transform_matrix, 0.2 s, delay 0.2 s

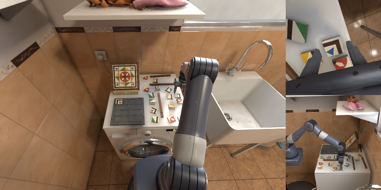R 613 -208 45, 0 1 -100, -17 -99 -1, 56. Base. Camera 20 144 711, 66 -7 -75, -11 -99 0
matrix: 0.986 -0.165 0.002 0.613 -0.165 -0.986 0.008 -0.208 0.001 -0.008 -1.000 0.045; gripper: 0.056
base: 0.000 0.000 0.000

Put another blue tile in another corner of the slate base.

matrix: 0.987 -0.163 0.006 0.613 -0.163 -0.987 -0.003 -0.209 0.007 0.002 -1.000 0.041
